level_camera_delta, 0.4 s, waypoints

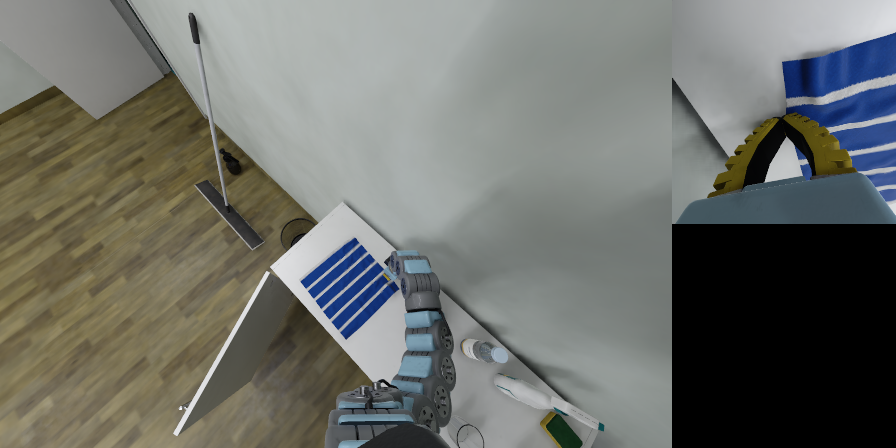R 221 986 168, -1 100 0, -74 -1 -67, 0. Base. Head -25 69. Camera 1810, 0 93 36, 100 0 0

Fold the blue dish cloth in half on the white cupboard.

R501467498500500499500 B500500500
